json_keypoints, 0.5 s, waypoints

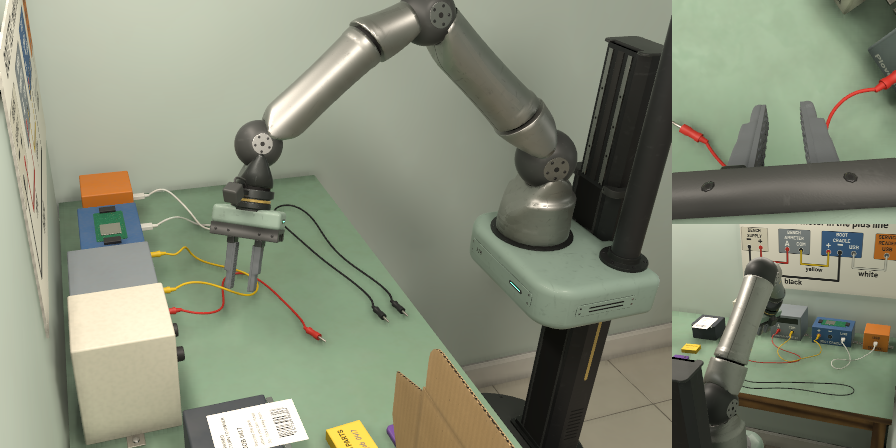R 666 108 97, 23 37 -90, 87 -50 2, 26. Base. Camera 874 1077 743, -31 -82 -48, -94 33 4
{"arm": {"points": [637.7, 63.3, 205.3, 645.7, 119.3, 97.0, 685.6, 96.4, 97.9]}, "base": [0.0, 0.0, 0.000]}

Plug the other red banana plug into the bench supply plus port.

{"arm": {"points": [615.5, 73.0, 197.9, 587.1, 122.9, 90.1, 632.8, 128.8, 90.6]}}
